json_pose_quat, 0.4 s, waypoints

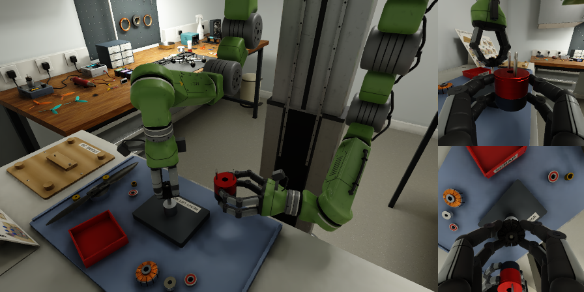R 469 -151 117, 0 0 -100, -69 -72 0, 26, tips 19 -20 146, 18 22 146, -18 21 146, -18 -20 146. L 369 -42 90, 29 -96 0, -96 -29 0, 50, tips 19 33 146, 18 -33 145, -18 -33 145, -18 34 146. Base. Camera 784 212 549, -69 -46 -56, -56 83 0
{"right": {"position": [0.469, -0.151, 0.117], "rotation": [0.001, -0.928, 0.374, -0.001], "gripper": 0.026, "thumb": [0.019, -0.020, 0.146], "index": [0.018, 0.022, 0.146], "middle": [-0.018, 0.021, 0.146], "ring": [-0.018, -0.020, 0.146]}, "left": {"position": [0.369, -0.042, 0.090], "rotation": [0.420, 0.569, -0.421, 0.568], "gripper": 0.050, "thumb": [0.019, 0.033, 0.146], "index": [0.018, -0.033, 0.145], "middle": [-0.018, -0.033, 0.145], "ring": [-0.018, 0.034, 0.146]}, "base": [0.000, 0.000, 0.000]}

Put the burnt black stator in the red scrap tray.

{"right": {"position": [0.471, -0.151, 0.152], "rotation": [0.001, -0.929, 0.369, 0.000], "gripper": 0.012, "thumb": [0.018, 0.005, 0.133], "index": [0.020, -0.016, 0.126], "middle": [-0.016, -0.016, 0.126], "ring": [-0.016, 0.016, 0.125]}, "left": {"gripper": 0.036, "thumb": [0.019, -0.008, 0.129], "index": [0.017, 0.022, 0.112], "middle": [-0.019, 0.022, 0.113], "ring": [-0.019, -0.022, 0.117]}}
